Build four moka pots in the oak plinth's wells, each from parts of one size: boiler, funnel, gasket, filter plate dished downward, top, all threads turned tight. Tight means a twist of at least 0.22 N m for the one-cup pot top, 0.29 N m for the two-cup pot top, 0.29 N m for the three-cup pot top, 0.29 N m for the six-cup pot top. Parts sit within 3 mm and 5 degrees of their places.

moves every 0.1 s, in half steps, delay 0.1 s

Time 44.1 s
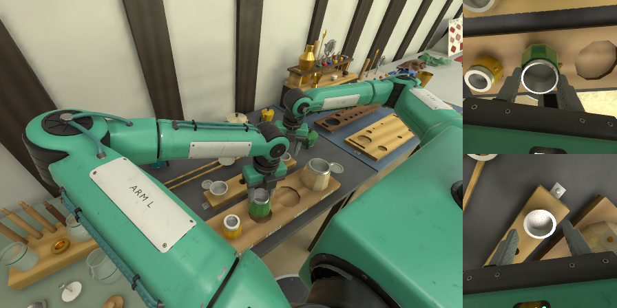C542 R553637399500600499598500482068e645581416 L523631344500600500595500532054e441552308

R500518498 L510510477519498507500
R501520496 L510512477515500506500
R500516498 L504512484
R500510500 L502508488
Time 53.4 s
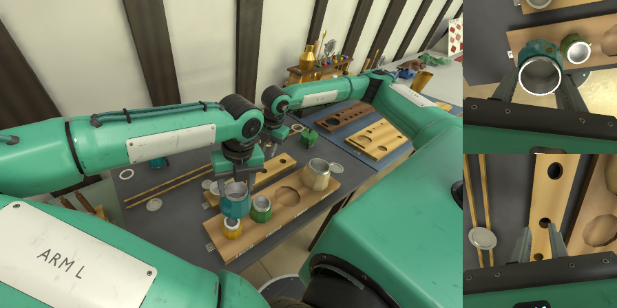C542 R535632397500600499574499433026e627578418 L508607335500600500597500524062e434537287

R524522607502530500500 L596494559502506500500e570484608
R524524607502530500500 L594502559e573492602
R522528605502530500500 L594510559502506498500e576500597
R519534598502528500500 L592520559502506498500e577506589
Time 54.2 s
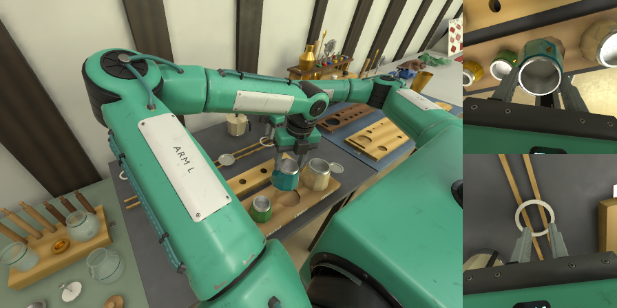C542 R544647437500600500543499410026e634583417 L547616359499600500599501516062e465539326

R497508495 L508566503
L498554498502500500500e506528515
L496530497e503512507
hold
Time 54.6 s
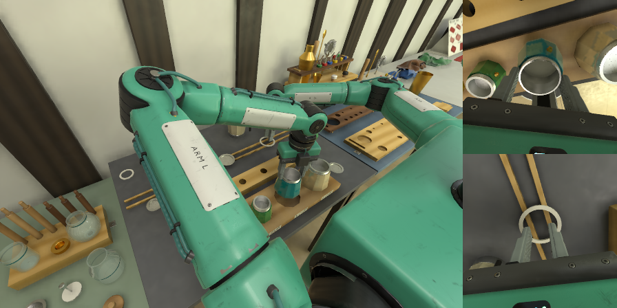C542 R543649437500600500544500410026e634584417 L549628361500600500599500515062e466545330

R500498498
hold
L498498498
hold
R499498496
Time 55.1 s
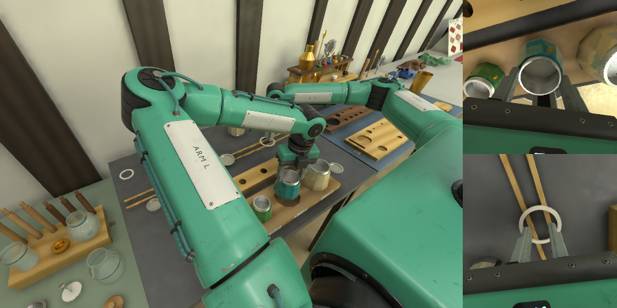C542 R543649437500600500544500410026e634584417 L549629361500600500599500515062e467545330

R497496495
hold
hold
hold
R500508498 L503500480510500502500
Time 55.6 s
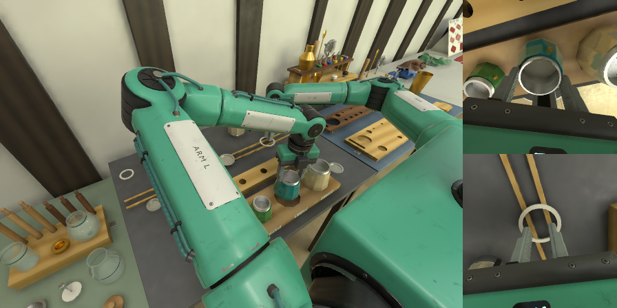C542 R543649437500600500544500410026e634584417 L549629361500600500599500515062e467545330

R501518496 L505506466518500503500
R501520496 L505510468514500500500
R498516498 L503510482
R498510500 L500508488500500500500
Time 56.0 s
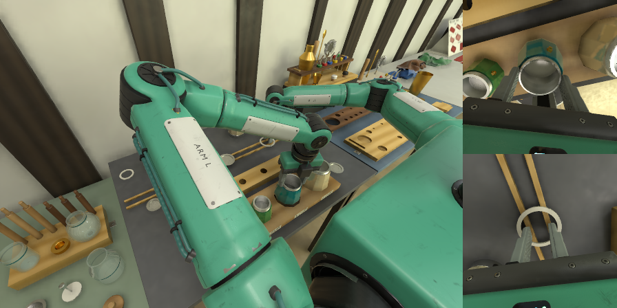C542 R543652437500600500544500410026e633585417 L550631356499600509599500515062e467543329

R498504498 L499504492498500502500
L501502496492500499500
L499504504486500498500
L499510506486500498500
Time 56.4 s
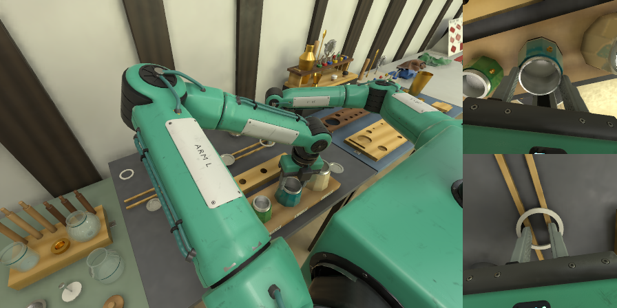C542 R543654437500600500544500410026e633586417 L550633355499600505599500515062e467545330

R498498498500500500513 L499514506492500499514
L498510502
hold
L501500496500500500500
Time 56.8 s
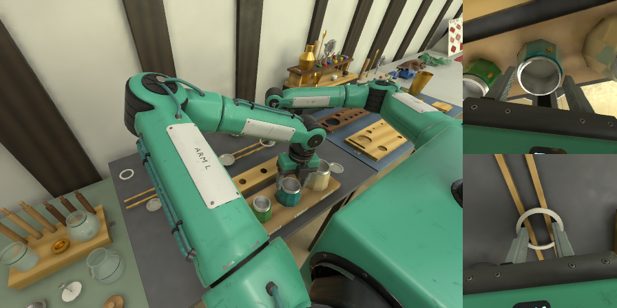C542 R543654437500600500544500410037e633586417 L549635357500600500599500515076e467548331

R500496498 L501494496
R500484498 L500478498
R503468494 L494462497
R509444479 L474458498
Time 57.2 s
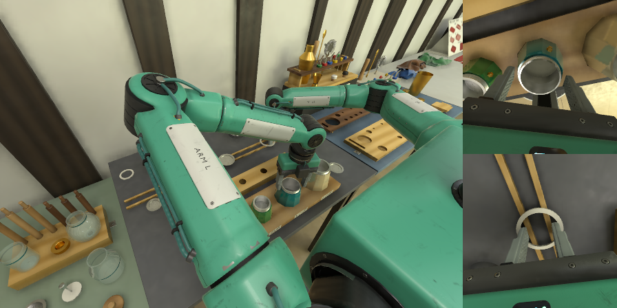C542 R543652437500600500544500410037e634585417 L549632357500600499599500515076e466546330

R521428459 L447464500e459482463
R532428436e541466496 L417476501e439490448
R541434419e548468493 L396486502e423500435
R546444410 L386494503e422508429
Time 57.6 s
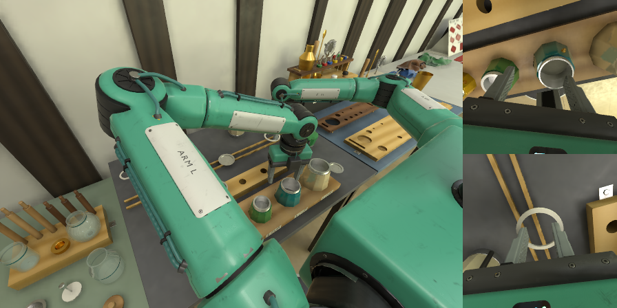C542 R549638427500600501544501410037e642578416 L536626357500600500599500515076e453543319

R549450404 L386498503e426512428
R552456403 L386504503e434516429
R554460401 L386508503e442518430
R554466401 L386516503e446522431
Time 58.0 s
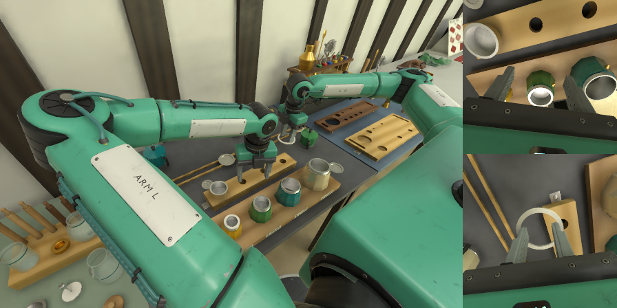C542 R559628408500600501544501410036e653574414 L512626358500600500599500515076e439546303

R552470399 L394520502e455524438
R552476397 L417526501
R552484399 L447530500
R548498410 L476526500
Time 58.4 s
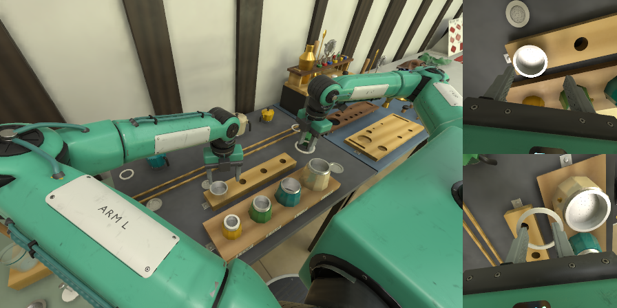C542 R570622387500600501544501410036e661573411 L492631359500600500599500515076e431551292

R540514427e517500495 L492520501
R523520457 L500510500
R509518483
R501512496498500500500
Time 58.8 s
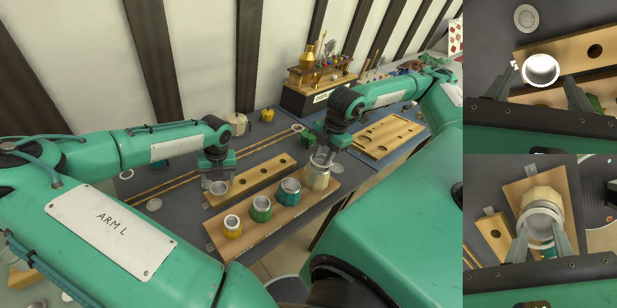C542 R577625375500600501544501410036e663573410 L490635359500600500599500515076e431553292

hold
hold
hold
R500504498 L501510496
R500510498 L503518496
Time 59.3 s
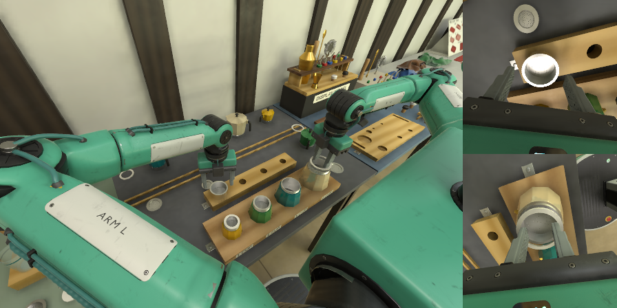C542 R577626375500600500543500410036e663574410 L490635359500600500599500515076e431553293

R500512498 L502520498
R500508498 L500516498502500500500
R501504496 L500510498
hold
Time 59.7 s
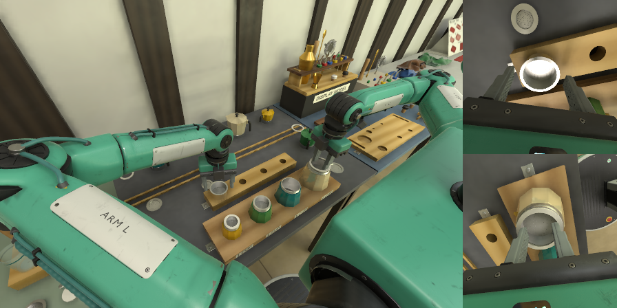C542 R577629375500600500543500410036e663575410 L490640359500600500599500515076e431556293

hold
R500500498500500500497 L500498498500500500476
hold
R500498498500500500497
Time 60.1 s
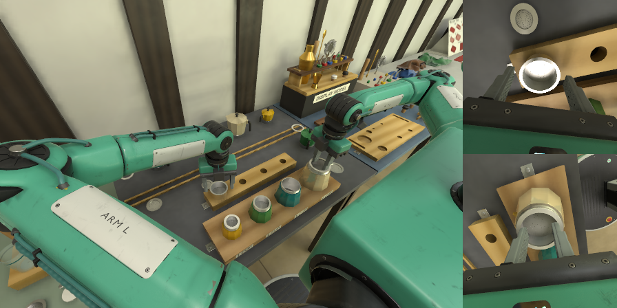C542 R577629374500600500544500410033e663575410 L490640359500600500599500515064e431556294

hold
R498496498 L498492498
R498484498 L498462498e501478494
R500470502500500500486 L504428499e504460490
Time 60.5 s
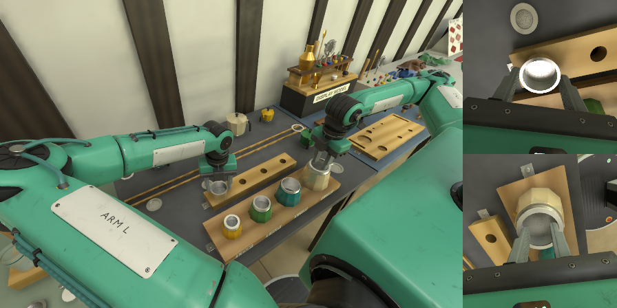C542 R577629374500600500544500410031e663575410 L490639359500600500599500515061e431555293

R504460527 L523418497e510454498
R507456558 L543428495
R511464587 L574440495
R512476603 L594450496
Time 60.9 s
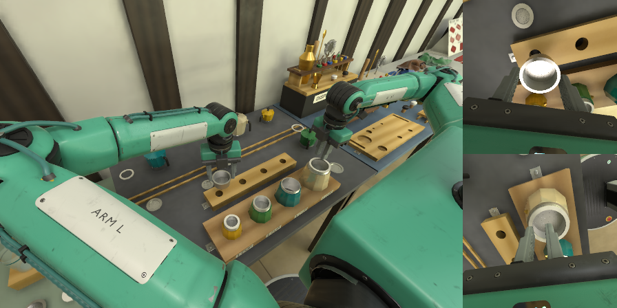C542 R578620383500600500544500410017e668572407 L496623359500600501599500515061e435545295

R511488613 L608458495
R511494613502500500500 L610466495e557468563
R511498613 L612474493e565468567
R511504611 L612480493e569474565
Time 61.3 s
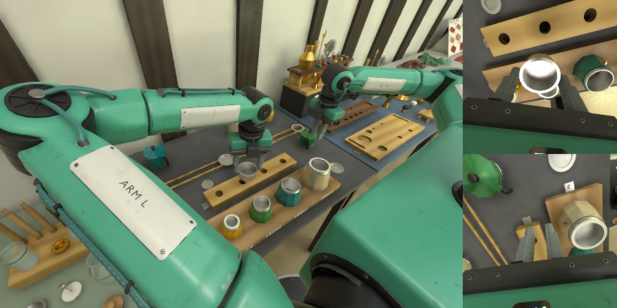C542 R580618404500600499543499410017e672572405 L516615358499600500599501515061e443539305

R509512611 L612488493
R509516611 L608496493
R509522611 L590506494
R509528609e476506512 L566522494
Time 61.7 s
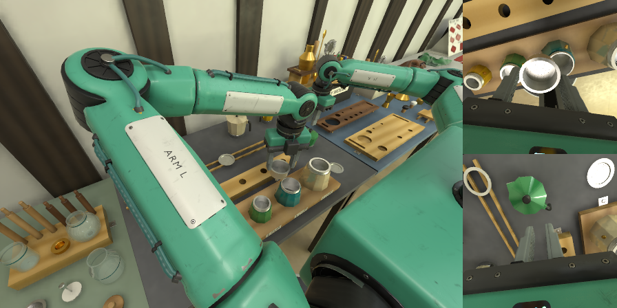C542 R582621428500600499543499410017e672574406 L540613358500600500599500515061e459535319

R506538604e471504516 L535546495
R505546598 L511562496
R505562588 L499546496
R506574578
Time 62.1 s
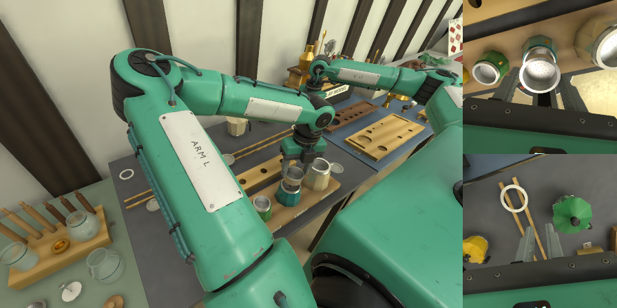C542 R584630454500600499543499410017e665576409 L550623357500600500599500515061e467540327

R504578551
R502574527
R499554508
R498530502
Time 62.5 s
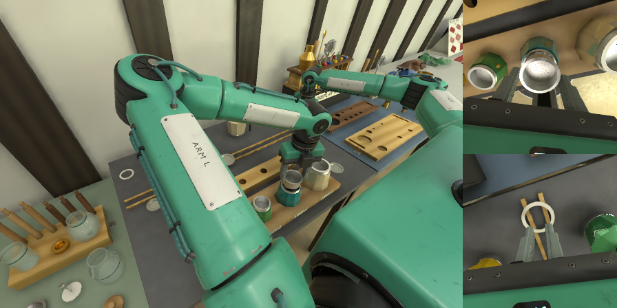C542 R585646464500600499543499410017e661582411 L550624357500600500599500515061e467540327

R498510498
R499502496
hold
hold
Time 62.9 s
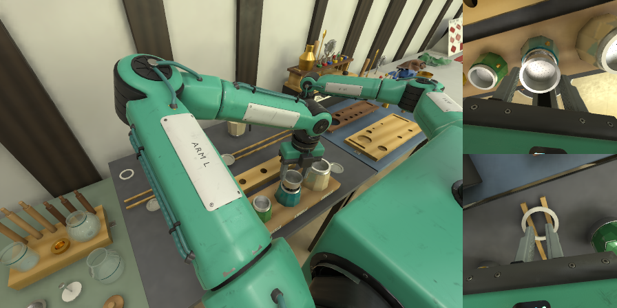C542 R585649464500600500544500410017e661582411 L549624357500600500599500515061e467540327

L501508496e506500503
L501516496
L501512496
L498506498
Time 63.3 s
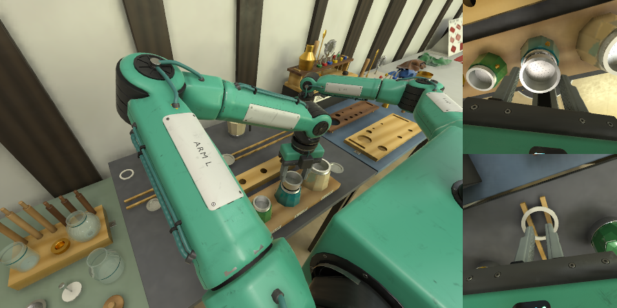C542 R585649464500600500544500410017e661582411 L550626357500600500599500515061e467540328

L498504498
L498504498
hold
hold
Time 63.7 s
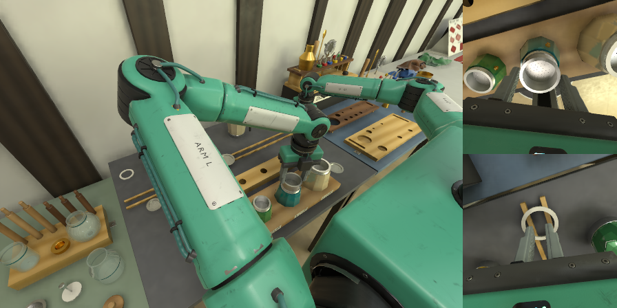C542 R585649464500600500544500410017e661582411 L550627357500600500599500515061e467540328

hold
R500508498 L501510496
R500518498 L501520496
R500520498 L500524498
R501516496 L498520498
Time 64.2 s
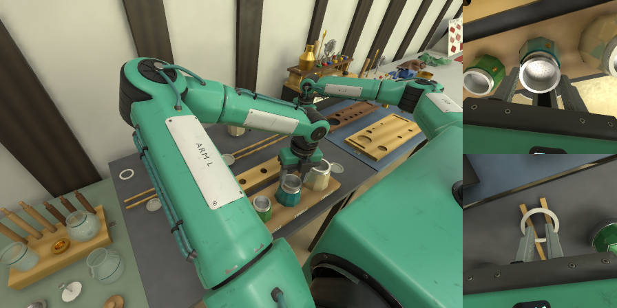C542 R585651464500600500544500410017e661583411 L550630357500600500599500515061e468542329

R501510496 L499512496
R500502498500500500513 L501504496502500500515
R498498498
hold
